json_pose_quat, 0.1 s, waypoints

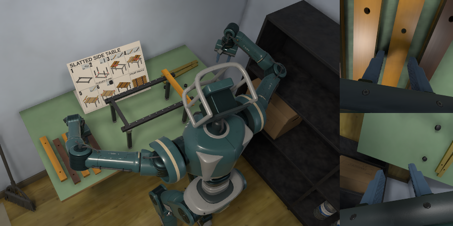R 422 -407 273, 1 0 -100, 82 58 0, 42. L 495 418 20, -1 0 -100, 1 -100 0, 42. Base. Camera -361 558 1416, 45 -37 -81, -55 -83 7
{"right": {"position": [0.422, -0.407, 0.273], "rotation": [0.004, 0.460, 0.888, 0.000], "gripper": 0.042}, "left": {"position": [0.495, 0.418, 0.020], "rotation": [0.002, 1.000, 0.004, -0.003], "gripper": 0.042}, "base": [0.000, 0.000, 0.000]}

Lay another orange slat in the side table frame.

{"right": {"rotation": [0.004, 0.462, 0.887, 0.000]}, "left": {"position": [0.495, 0.418, 0.016], "rotation": [0.002, 1.000, -0.001, -0.002], "gripper": 0.002}, "base": [0.001, 0.000, 0.000]}
